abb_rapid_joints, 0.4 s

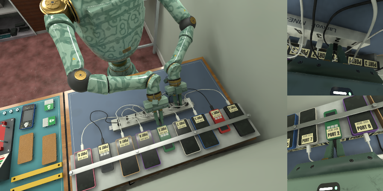R joints 80 19 -102 86 58 -93 -49, 599 -123 128, 67 -25 -70, -35 -94 0, 11. L joints 57 23 -82 85 34 -59 75, 571 47 56, 66 -24 -71, 35 94 0, 15. Torso joints 391. Base. Camera 736 -320 832, -38 28 -88, 61 79 -1
T_ROB_R: MoveAbsJ [79.5,19.3,-101.8,85.6,57.5,-93.3,-49.1], vmax, fine, tool0;
T_ROB_R: g_MoveTo 10.9;
T_ROB_L: MoveAbsJ [57.0,23.0,-82.4,85.3,34.1,-59.3,75.3], vmax, fine, tool0;
T_ROB_L: g_MoveTo 14.9;
Set_torso [390.6];
Set_base [0.0,0.0,0.0];

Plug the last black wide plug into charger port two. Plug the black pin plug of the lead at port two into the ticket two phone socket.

T_ROB_R: MoveAbsJ [79.5,18.9,-101.8,82.8,56.2,-90.7,-51.3], vmax, fine, tool0;
T_ROB_R: g_MoveTo 0.5;
T_ROB_L: MoveAbsJ [57.1,21.6,-83.0,81.9,35.3,-57.7,73.7], vmax, fine, tool0;
T_ROB_L: g_MoveTo 0.0;
Set_base [0.0,-0.1,0.0];
